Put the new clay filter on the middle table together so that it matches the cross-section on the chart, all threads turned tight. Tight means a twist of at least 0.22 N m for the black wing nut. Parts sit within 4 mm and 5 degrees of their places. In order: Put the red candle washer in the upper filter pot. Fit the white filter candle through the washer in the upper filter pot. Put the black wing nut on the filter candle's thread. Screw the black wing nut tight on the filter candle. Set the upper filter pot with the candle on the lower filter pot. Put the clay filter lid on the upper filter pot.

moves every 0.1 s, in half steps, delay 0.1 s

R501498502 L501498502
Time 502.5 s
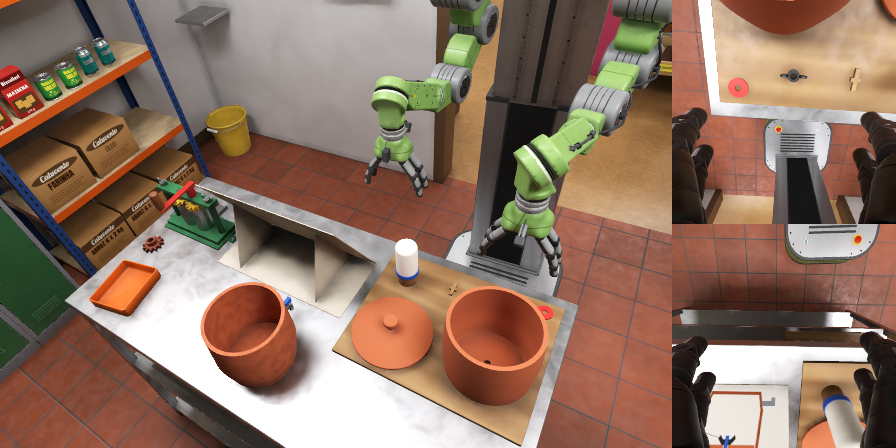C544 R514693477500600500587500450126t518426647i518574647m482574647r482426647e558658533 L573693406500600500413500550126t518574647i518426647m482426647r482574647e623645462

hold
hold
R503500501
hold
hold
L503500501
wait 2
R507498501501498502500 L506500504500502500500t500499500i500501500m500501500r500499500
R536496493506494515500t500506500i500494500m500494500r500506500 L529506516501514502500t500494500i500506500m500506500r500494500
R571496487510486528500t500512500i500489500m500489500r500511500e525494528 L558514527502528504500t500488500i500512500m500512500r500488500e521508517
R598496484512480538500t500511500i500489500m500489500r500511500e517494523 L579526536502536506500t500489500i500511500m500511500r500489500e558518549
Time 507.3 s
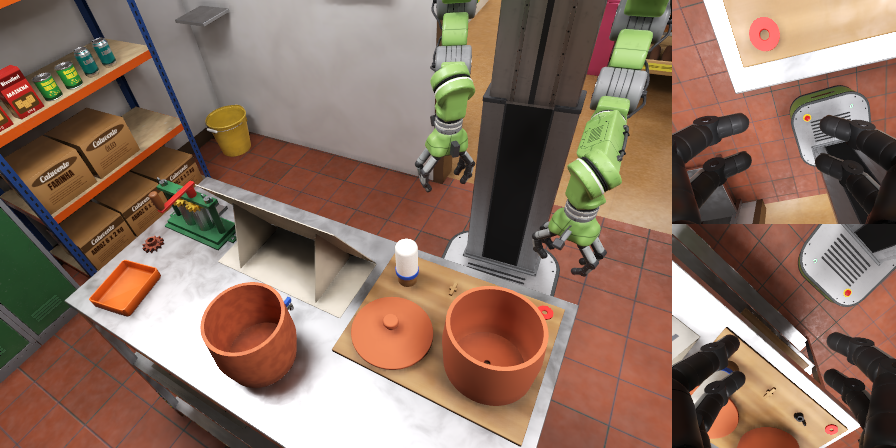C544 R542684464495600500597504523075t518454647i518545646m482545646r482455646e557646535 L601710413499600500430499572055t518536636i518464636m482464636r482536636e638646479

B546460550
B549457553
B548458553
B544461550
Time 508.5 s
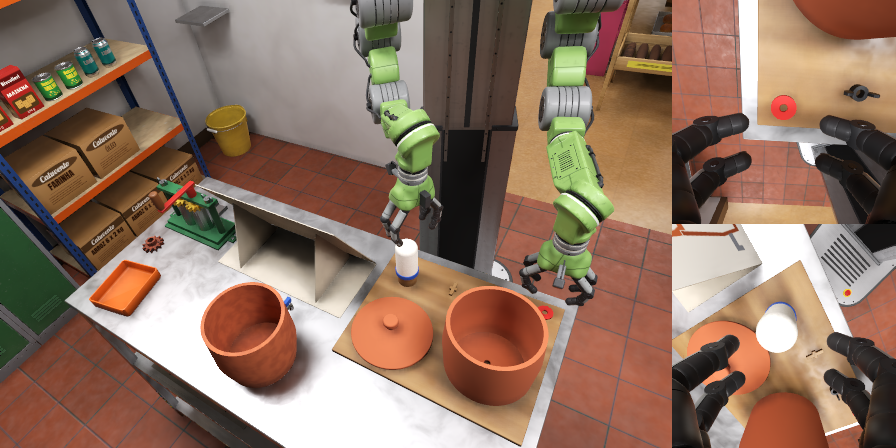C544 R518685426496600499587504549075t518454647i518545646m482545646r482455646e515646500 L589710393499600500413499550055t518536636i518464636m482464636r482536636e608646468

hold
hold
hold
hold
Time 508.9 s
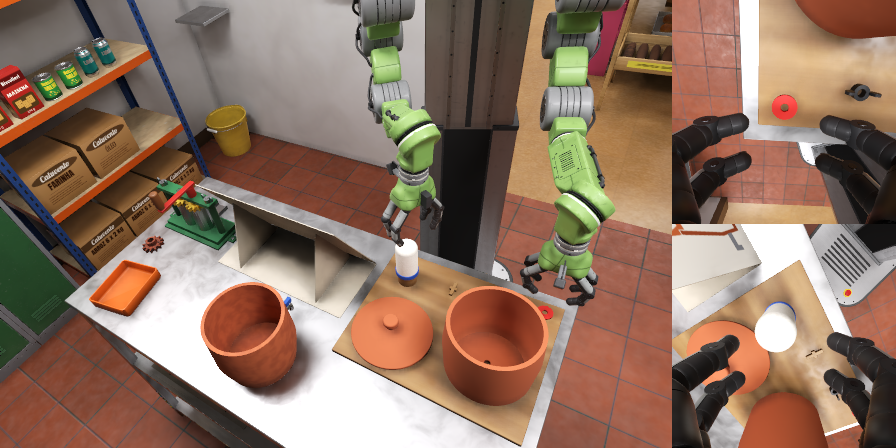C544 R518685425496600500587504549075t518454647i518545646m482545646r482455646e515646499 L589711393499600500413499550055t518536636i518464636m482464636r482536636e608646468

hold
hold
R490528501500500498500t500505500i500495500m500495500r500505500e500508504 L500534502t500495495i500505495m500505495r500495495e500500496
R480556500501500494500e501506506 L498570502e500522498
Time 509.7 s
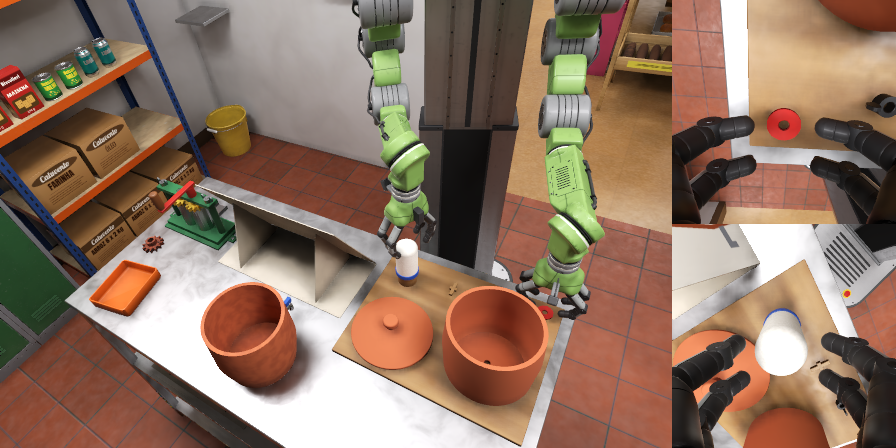C544 R515697426500600500587500549063t518461647i518539647m482539647r482461646e515650501 L589726393500600501413499550045t518531631i518470631m482470631r482530631e608651466

R502536504t500505500i500495500m500495500r500505500 L500524504t500498500i500505500m500505500r500495500
R502530502t500505500i500495500m500495500r500505500 L502510504t500497500i500505500m500505500r500495500
R500516502t500505500i500495500m500495500r500505500 Lt500494500i500505500m500505500r500495500
Rt500505500i500495500m500495500r500505500 Li500505500m500505500r500495500
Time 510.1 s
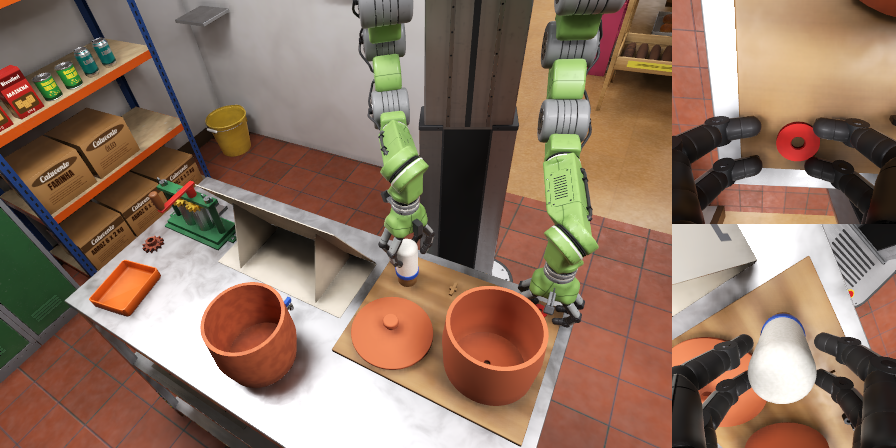C544 R515705426500600500587500549050t518467647i518533647m482533647r482467647e515653502 L589733393500600500413500550038t518529631i518475631m482475631r482525631e608652466

Rt500506500i500495500m500495500r500505500 Lt500496500i500505500m500505500r500495500
Rt500506500i500495500m500495500r500505500 Lt500497500i500505500m500505500r500495500
Rt500500499i500495500m500495500r500505500 Lt500496500i500505500m500505500r500495500
Rt500502500i500499500m500499500r500501500 Lt500496500i500505500m500505500r500495500
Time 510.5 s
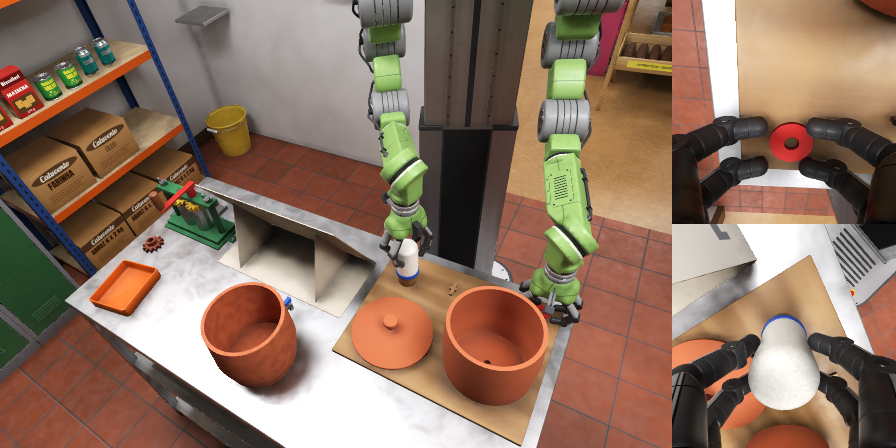C544 R515706426500600500587500549039t518473647i518528647m482528647r482472647e515653502 L589733393500600500413500550026t518523631i518481630m482480630r482520630e608652466

Rt500508498i500492498m500492498r500508498 Lt500496500i500505500m500505500r500495500
Rt500513497i500486496m500486496r500515496 Lt500496500i500505500m500505500r500495500
Ri500486496m500485496r500515496 Lt500501500i500500501m500505500r500501500
Ri500486496 Lt500501500i500500499m500505501
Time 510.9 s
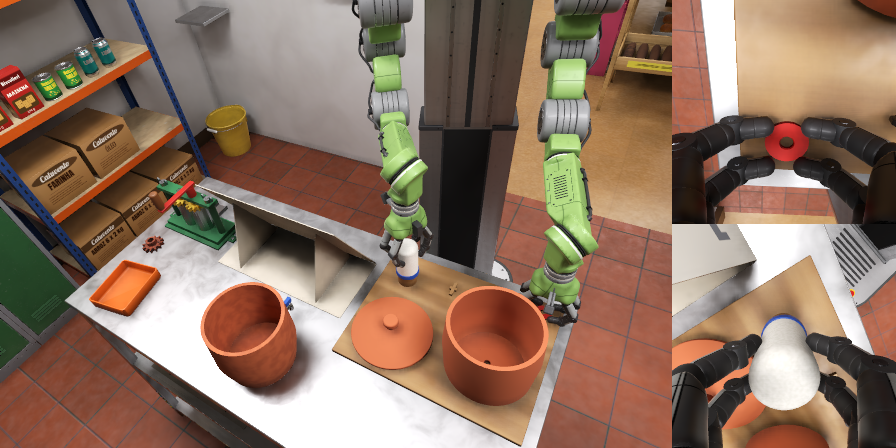C544 R515706426500600500587500549036t519475647i518526647m482527647r482474646e515653502 L589733393499600500413500550019t518520631i518484631m482486630r482516631e608652466

Rr500513496 Lm500505501
Lt500498500m500501500r500499500
L500502504t500494498i500505498m500504497r500494497
Lt500491497i500510496m500508495r500489495
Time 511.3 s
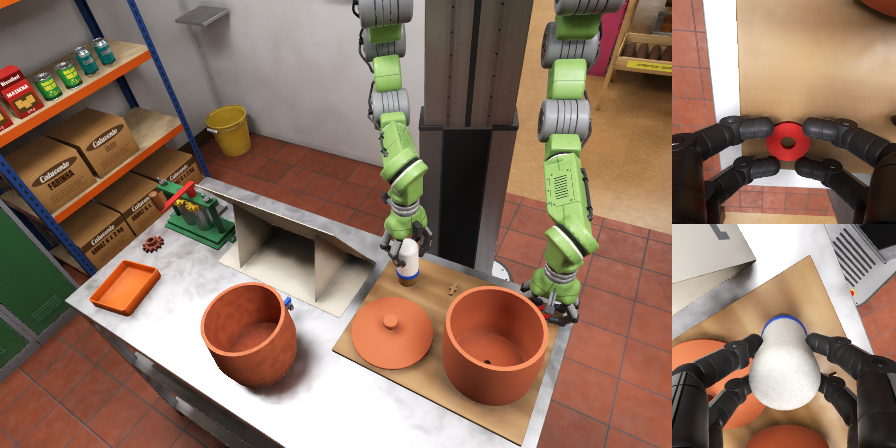C544 R515706426500600500587500549035t519475647i518526646m482527647r482474646e515653502 L589733393500600500413500550019t518520631i518484630m482489631r482516630e608652466

Lt500490495i500513493m500512492r500487493
Lm500512493
Lr500488494
hold
R502484500 L500496504
R502458500 L500484504
R504436500498496504500e499484492 L500462500500498502500
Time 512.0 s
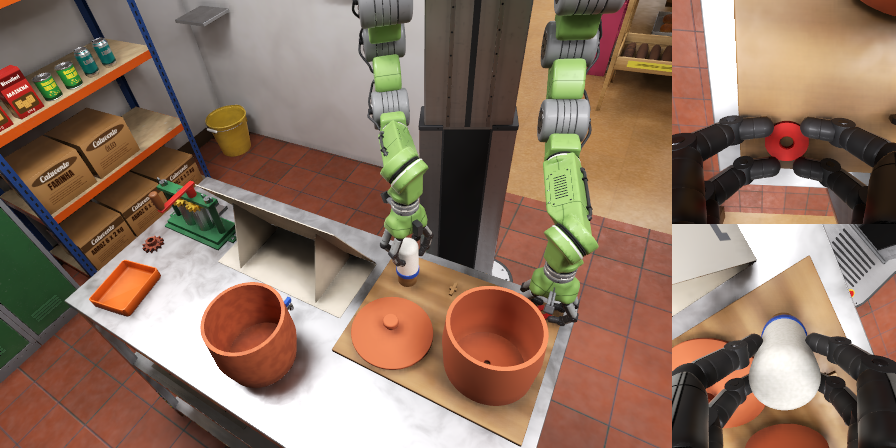C544 R515704426500600500587500549035t519475647i518526646m482527647r482474646e515653502 L589732393500600500413500550019t519520631i518484630m482490630r482516630e608652466

R508426501497488510500i500485496m500484496r500514496e499480492 L502436498501494508500e500488500
R527432493498470520500t500512496i500483495m500482495r500516495e499488494 L497414492501494510500e502478500
R554444476499450530500t500513496i500481494m500480494r500518494 L487400489501500510500m500509495r500490495
R576458454501432532500t499514495i500480493m500480493r500519493 L476388482499508510500
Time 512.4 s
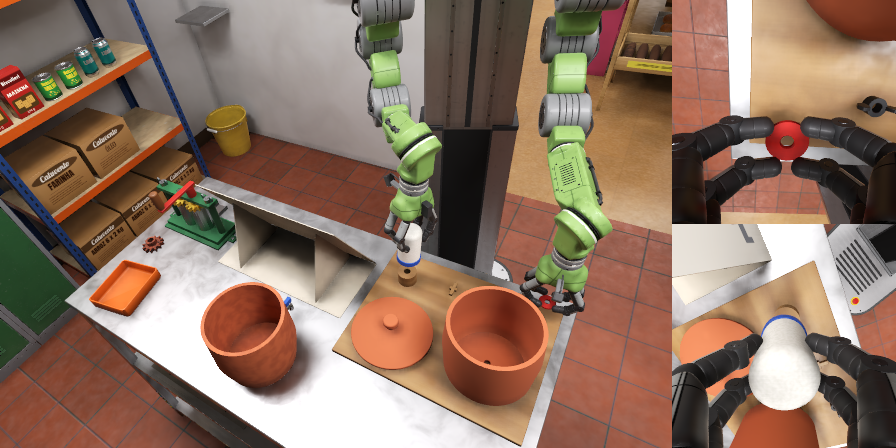C544 R518691424490599497579510561035t519475647i518526646m482526646r482474646e515650501 L588719392495600500412495548019t519520631i518484630m482491630r482514630e609650467

R582470435506424523500 L470386479497512508500
R567472427513424507500r500519494 L461392474495516507500
R535470424517426486500 L448400467492518505500
R502468438517434472500 L433414456492518503500
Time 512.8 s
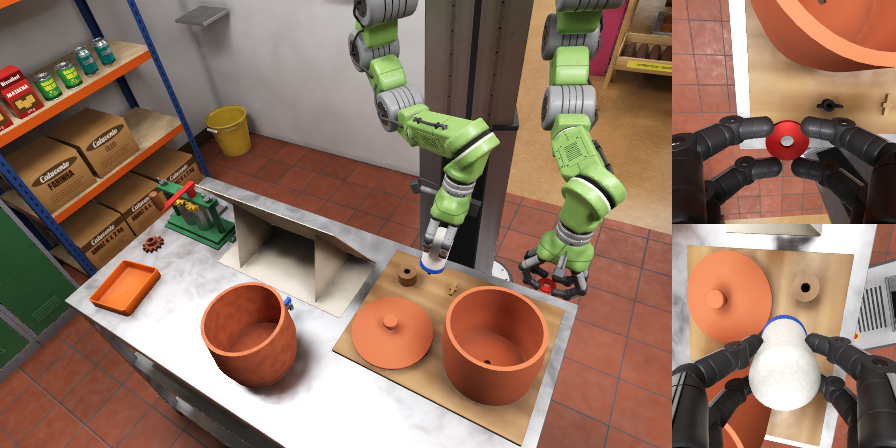C544 R532685411480598495536512592034t519475646i518526646m482526646r482475646e519644487 L582697387489599497417492556019t519520631i518484630m482491630r482514630e608643464

R480470460513446467500 L420436448494516499500
R478476482507466473500 L411456439496514496500
R485486495503484486500 L405474435496514496500
R496494500e498488500 L411492439496512496500e469488453
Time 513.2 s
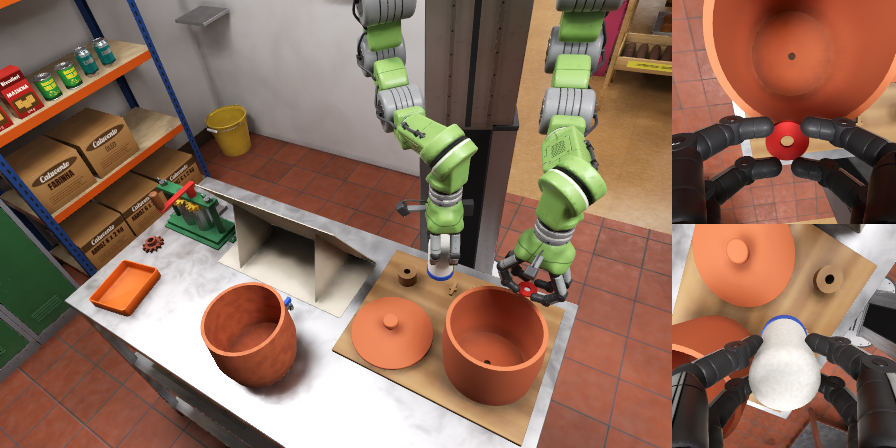C544 R530680403500600500505500600034t519475646i518526646m482526646r482475646e519638477 L565685375490599495424496565019t519520631i518484630m482491630r482514630e601637452

L426506447495512494500e452482441
L452510465495510494500e466486457
L478504484e484494480
Lt500489494i500514493m500508496r500491496e498502496
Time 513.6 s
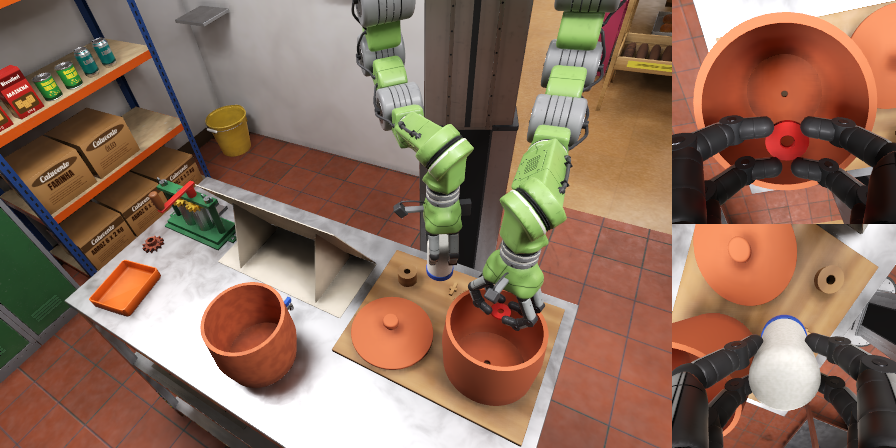C544 R530680403500600500505500600034t519475646i518526646m482526646r482475646e518636477 L552686366493600493429500571019t519520631i518484630m482491630r482514630e591632439

hold
hold
hold
hold
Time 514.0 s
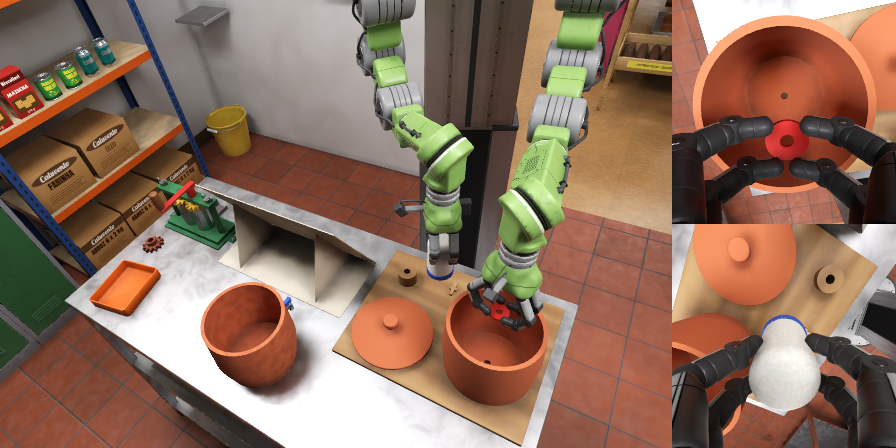C544 R530680403500600500505500600034t519475646i518526646m482526646r482475646e518637477 L552686366493599492429500571019t519519632i518484631m482493629r482512629e591633439

R500500500
Lt499490493i500515491m500505497r500494497
L500498502
R500498504
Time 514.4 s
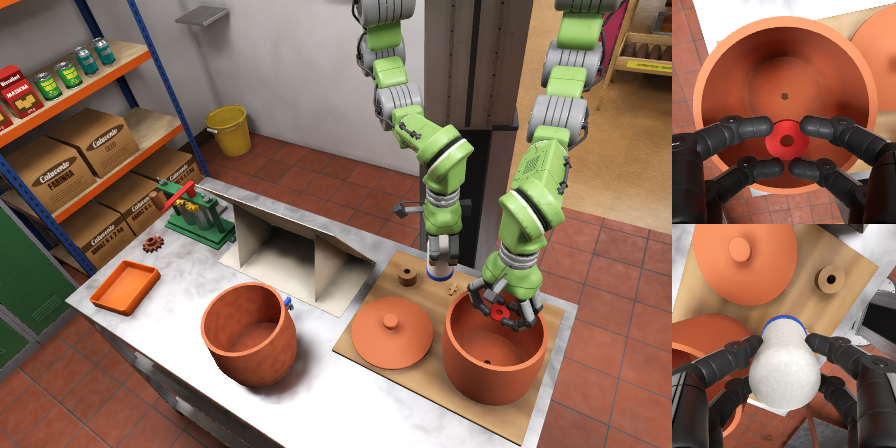C544 R530680403500600500505500600034t519475646i518526646m482526646r482475646e518637477 L552686366493599492429500571019t519519632i518484631m482493629r482512629e591633439

hold
L500504502
L500534502t499489492m501505498
L502570502
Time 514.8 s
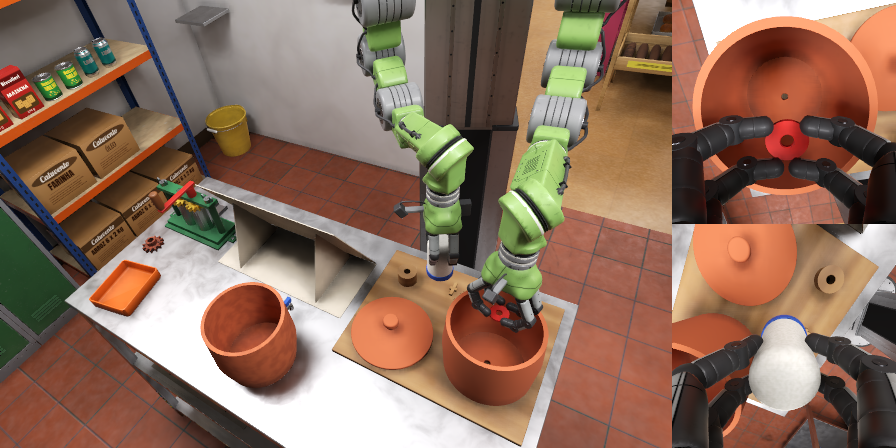C544 R530680403500600500505500600034t519475646i518526646m482526646r482475646e518637477 L552687365493599492429501571019t519519632i518484631m482493629r482512629e591633439

L502596504
L500604502500500502500m501504499r501495498
L498610500
L498608498
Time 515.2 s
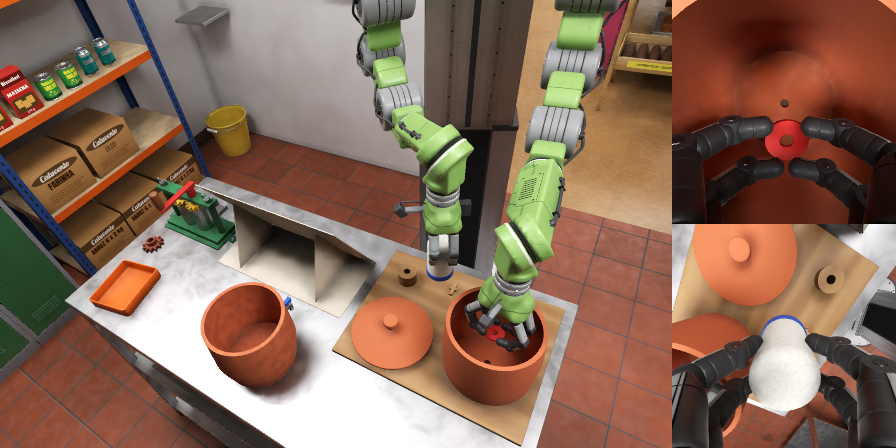C544 R530680403500600500505500600034t519475646i518526646m482526646r482475646e518637477 L552706365493600493429500571020t519520632i518484631m482493629r482512629e591639439

L494598497
L491584495
L494564497i501516490m501504499r501496498
L498542498
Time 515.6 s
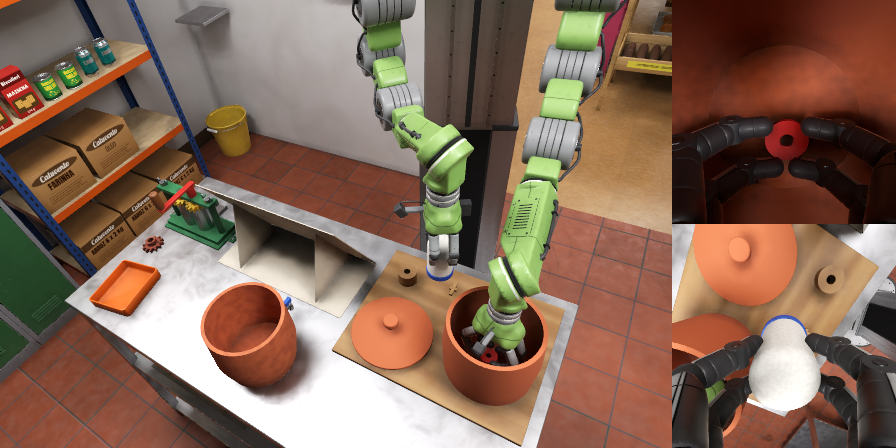C544 R530680403500600500505500600034t519475646i518526646m482526646r482475646e518637477 L550726364493600494429499571020t518520632i518484631m482493629r482512629e589643436

L500520502
hold
hold
hold
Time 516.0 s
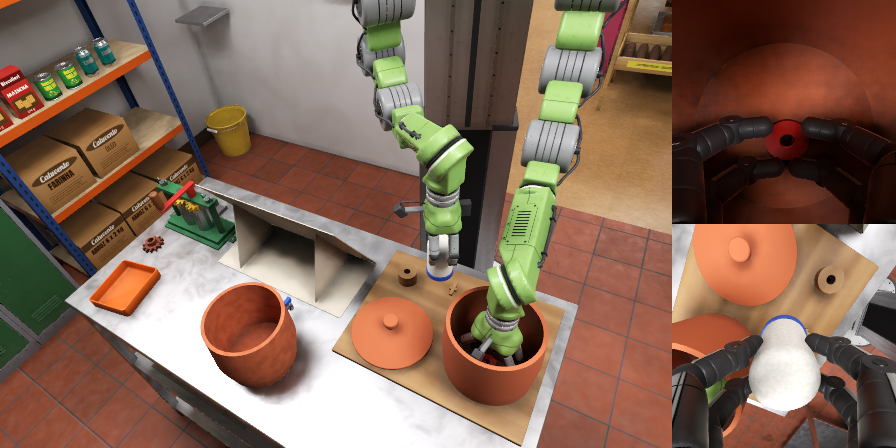C544 R530680403500600500505500600034t519475646i518526646m482526646r482475646e518637477 L550730364492599493429500571020t518520632i518484631m482493629r482512630e588644434

hold
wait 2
Lt500488491i501516489m501503500r501496499
hold
hold
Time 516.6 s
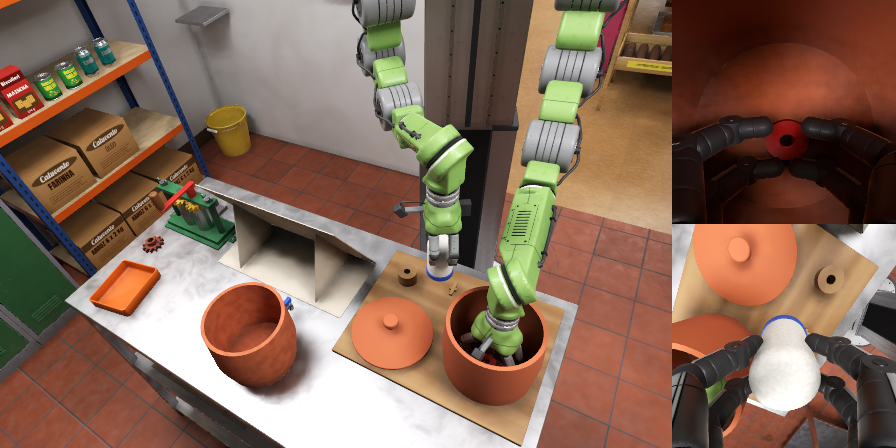C544 R530680403500600500505500600034t519475646i518526646m482526646r482475646e518637477 L550730364492599493429500571020t519520632i518484631m482493630r482512630e588644435

Rt500522492i500469487m500468487r500530488 L500496502t500494496i500509495m500501499r500498499
Rt500531485i500457477m500457476r500542478 Lt500500501i500500501m500500499r500500499
Rt500531485m500456476 L500496502t500501501m500499500r500501500
Rt499531485i500457477r500542477 L502490504t500502500i500498500m500498500r500502500
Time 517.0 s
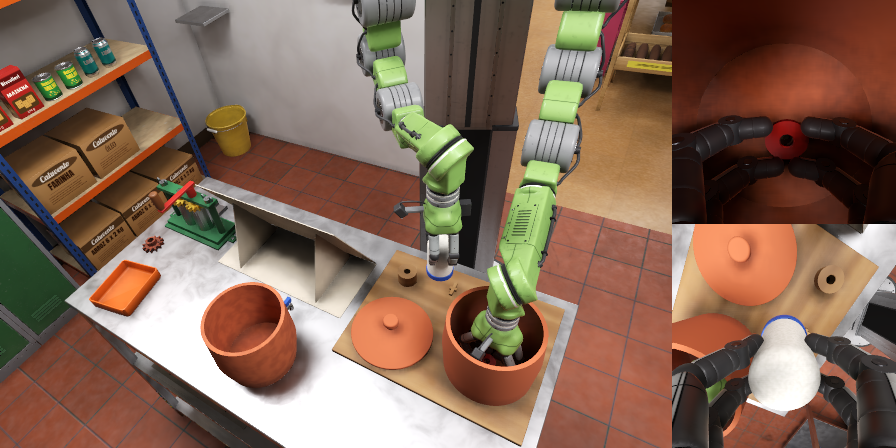C544 R530680403500600500505500600033t519476646i518525646m482525646r482475646e518637477 L550729364492599493429500571020t519520631i518483631m482493630r482512630e588644435

L504466504t500503500i500497500m500497500r500503500
L505438506t500505499i500494499m500489500r500508500
L507410507t500507501i500491500m500483501r500512501
L507394511t500504500i500494500
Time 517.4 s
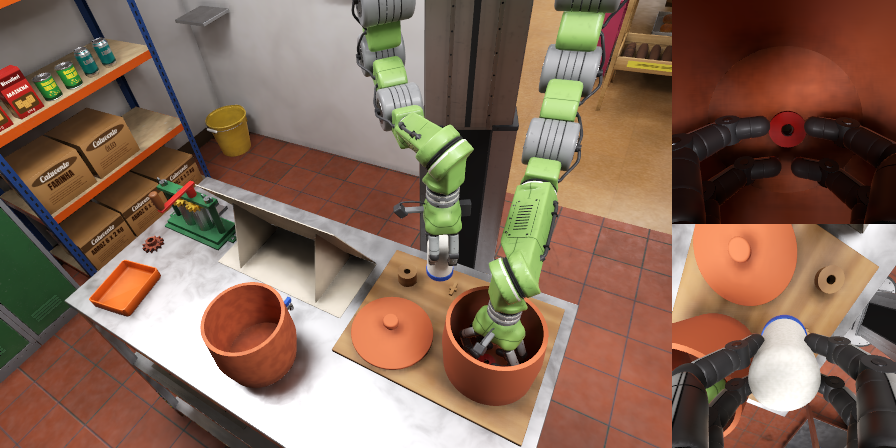C544 R530680403500600500505500600033t519477646i518525646m482525646r482475646e518637477 L550723364492599492429500571027t519524631i518480631m482489630r482515630e590644437

L507384507t500501500
L503382506502498500500t499499499r500503500
L503386508502488500500
L506394518504474502500m500499500
